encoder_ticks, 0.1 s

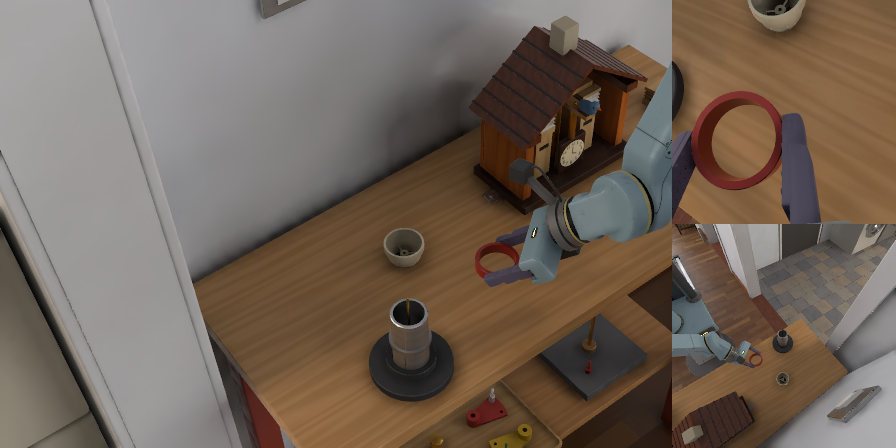R joints 9 50 48 129 35 -50 144, 525 274 76, 63 47 -62, 59 -80 0, 57. Torso joints 474. Camera -135 897 1080, 60 -34 -72, -56 -82 -9
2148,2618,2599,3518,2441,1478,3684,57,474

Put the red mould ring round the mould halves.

2092,2557,2602,3487,2517,1527,3660,48,474
